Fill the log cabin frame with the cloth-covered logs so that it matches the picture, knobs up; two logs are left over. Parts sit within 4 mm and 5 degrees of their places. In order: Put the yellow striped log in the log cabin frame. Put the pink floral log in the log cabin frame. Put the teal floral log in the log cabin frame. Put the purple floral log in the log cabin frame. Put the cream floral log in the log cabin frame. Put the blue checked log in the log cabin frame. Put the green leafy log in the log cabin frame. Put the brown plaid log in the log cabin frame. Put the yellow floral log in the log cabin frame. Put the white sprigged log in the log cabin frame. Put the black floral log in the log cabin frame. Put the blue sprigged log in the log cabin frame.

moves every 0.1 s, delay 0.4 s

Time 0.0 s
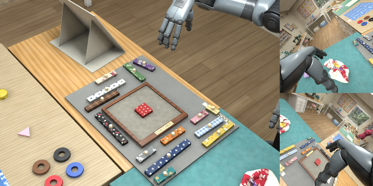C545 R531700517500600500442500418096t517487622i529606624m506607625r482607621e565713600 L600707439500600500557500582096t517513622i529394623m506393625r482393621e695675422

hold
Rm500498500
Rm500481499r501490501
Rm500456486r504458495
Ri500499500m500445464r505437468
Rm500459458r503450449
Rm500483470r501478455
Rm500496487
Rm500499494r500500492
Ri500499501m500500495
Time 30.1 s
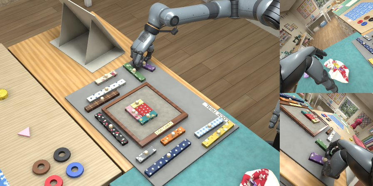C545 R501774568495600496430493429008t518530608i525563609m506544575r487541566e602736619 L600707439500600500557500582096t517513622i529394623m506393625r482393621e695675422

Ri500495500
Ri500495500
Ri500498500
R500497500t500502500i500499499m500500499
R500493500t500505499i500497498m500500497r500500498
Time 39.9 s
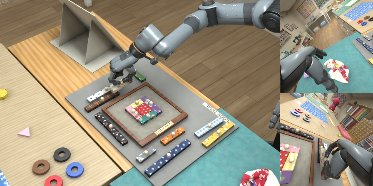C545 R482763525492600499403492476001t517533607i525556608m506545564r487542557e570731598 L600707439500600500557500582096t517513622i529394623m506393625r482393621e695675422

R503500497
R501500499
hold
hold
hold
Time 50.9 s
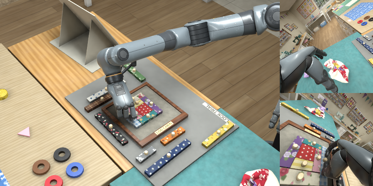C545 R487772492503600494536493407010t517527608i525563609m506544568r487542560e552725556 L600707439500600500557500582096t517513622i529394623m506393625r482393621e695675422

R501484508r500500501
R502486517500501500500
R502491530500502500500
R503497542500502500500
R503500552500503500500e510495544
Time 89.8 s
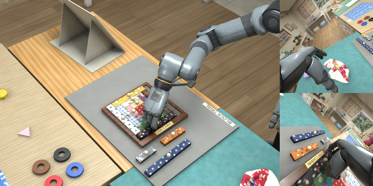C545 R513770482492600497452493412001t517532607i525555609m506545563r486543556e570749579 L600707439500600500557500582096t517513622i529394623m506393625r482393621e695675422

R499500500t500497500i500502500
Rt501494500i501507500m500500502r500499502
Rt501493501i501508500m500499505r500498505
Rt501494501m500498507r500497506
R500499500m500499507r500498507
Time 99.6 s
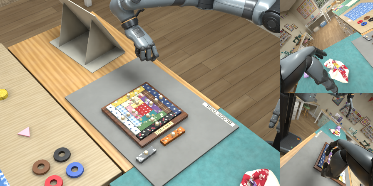C545 R503746544504600495564493423012t517526608i526565609m506544575r487541566e563710596 L600707439500600500557500582096t517513622i529394623m506393625r482393621e695674422

hold
hold
hold
hold
hold
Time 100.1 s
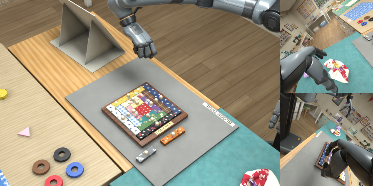C545 R502745546504600495564493424012t517526608i526565609m506544575r487541566e562707595 L600707439500600500557500582096t517513622i529394623m506393625r482393621e695674422

hold
hold
hold
hold
hold
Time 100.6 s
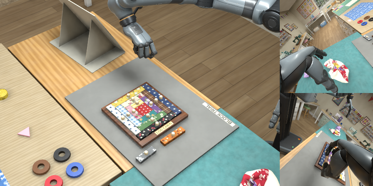C545 R502745546504600495564494424012t517526608i526565609m506544575r487541566e562707595 L600707439500600500557500582096t517513622i529394623m506393625r482393621e695674422

hold
hold
hold
hold
hold
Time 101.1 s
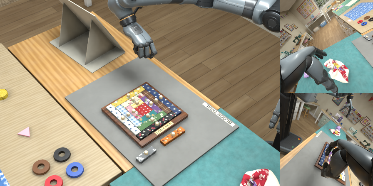C545 R502745546504600495564494424012t517526608i526565609m506544575r487541566e562707595 L600707439500600500557500582096t517513622i529394623m506393625r482393621e695674422

done
